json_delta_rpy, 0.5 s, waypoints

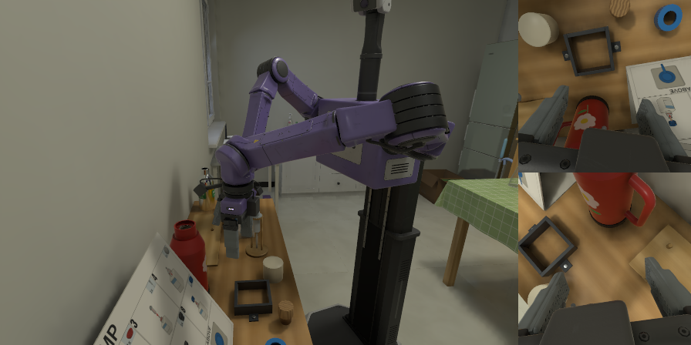R 528 25 151, 40 34 -85, 64 -77 0, 94. L 546 203 203, 0 0 -100, 59 80 0, 84. Base. Camera 694 763 564, -32 -90 -31, -94 34 -1

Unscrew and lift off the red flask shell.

{"right": {"position": {"x": 0.2, "y": 0.0, "z": -0.2}}, "left": {"position": {"x": 117.6, "y": -96.7, "z": 54.3}, "rotation": {"roll": -0.2, "pitch": -0.5, "yaw": -11.2}}, "base": {"forward": 0.1, "left": 0.0, "turn_left": 0.0}}
